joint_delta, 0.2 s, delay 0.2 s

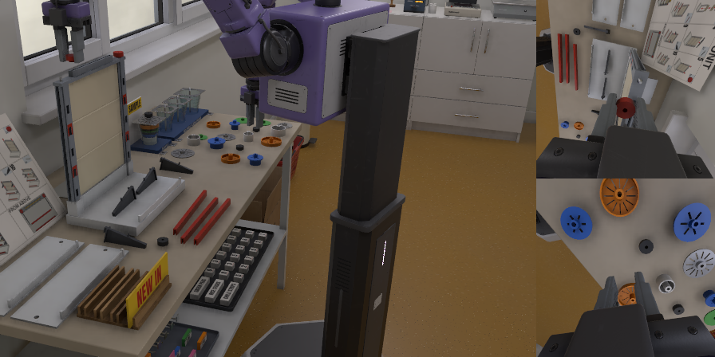R joints 124 -16 -12 110 -133 27 38, 444 -260 863, 1 0 -100, 100 0 1, 27. L joints 165 26 -5 91 1 -85 131, 488 412 1194, 0 -1 -100, 93 36 0, 27. Torso joints 823. Base. Camera -675 1284 1521, 52 -75 -41, -82 -58 3

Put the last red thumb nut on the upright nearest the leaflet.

R500500500501500500500500 L470507465452506504530490 B500500500
